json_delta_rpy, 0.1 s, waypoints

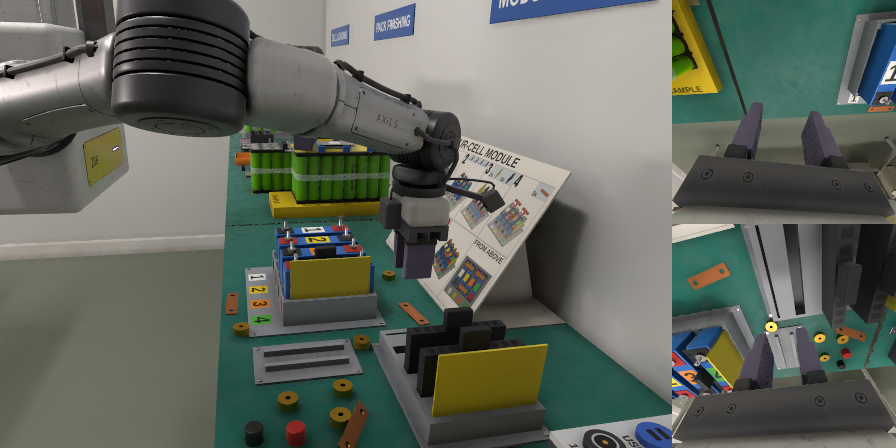R 567 -313 902, -1 0 -100, 5 -100 0, 28. L 460 200 989, 0 0 -100, -20 -98 0, 46. Base. Camera 367 -904 1164, 15 94 -32, 99 -15 2

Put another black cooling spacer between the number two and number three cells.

{"right": {"position": {"x": 25.3, "y": -41.1, "z": -2.0}, "rotation": {"roll": -0.3, "pitch": -0.6, "yaw": 0.1}}, "left": {"position": {"x": -0.1, "y": -0.2, "z": -0.3}, "rotation": {"roll": 0.0, "pitch": 0.1, "yaw": 0.5}}}
